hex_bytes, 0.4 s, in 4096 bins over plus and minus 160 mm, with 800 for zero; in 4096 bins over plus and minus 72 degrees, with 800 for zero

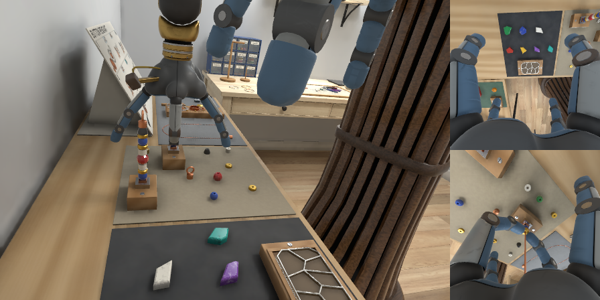R -85 261 587, 0 100 0, -16 0 99, 10, tips 0 -14 162, 124 0 173, 0 16 163, -121 0 174. L 89 27 222, -12 99 -3, -83 -8 55, 195, tips 0 110 179, 110 0 179, 0 -110 179, -110 0 179. Camera 319, 5 42 91, 99 -12 0

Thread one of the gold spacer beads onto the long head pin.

800800800800800800EE78007D18148168007FB80084C824800800800800800800800800800000800800800800800800800800800800800800
